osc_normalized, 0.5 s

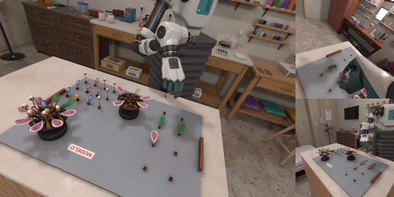R 450 -306 154, 2 16 -99, 98 -17 -1, 13, tips 15 26 124, 15 64 126, 6 44 71, -10 41 63, -21 39 57. Base. Camera 852 -617 475, -71 36 -60, 33 93 16

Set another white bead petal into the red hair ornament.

[0.001, -0.229, 0.002, -0.002, -0.010, -0.564, 1.00, 0.000, 0.000, 0.000, 0.000, 0.000, 0.000, 0.000, 0.000, 0.000, 0.000, 0.000, 0.000, 0.000, 0.000, 0.000, 0.000, 0.000, 0.000]
